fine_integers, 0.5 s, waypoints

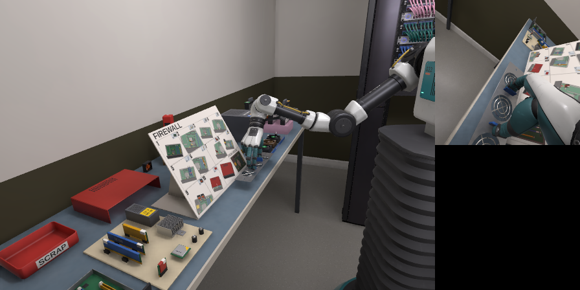R 591 -110 51, -1 -1 -100, 30 95 -1, 78, tips 15 2 125, 23 96 127, 6 95 125, -10 42 56, -22 42 51. Base. Camera 563 857 479, 18 -92 -34, -98 -16 -6
59098,-10956,5062,-4803,-30994,98,7836,1535,209,12544,2348,9596,12687,643,9493,12510,-1049,4223,5584,-2208,4197,5077,0,0,0

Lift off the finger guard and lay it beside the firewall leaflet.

59221,-10310,1782,-4823,-31032,62,6510,1535,308,12544,2348,9495,12687,643,9392,12510,-1071,4246,5568,-2165,4197,5064,-3,6,1
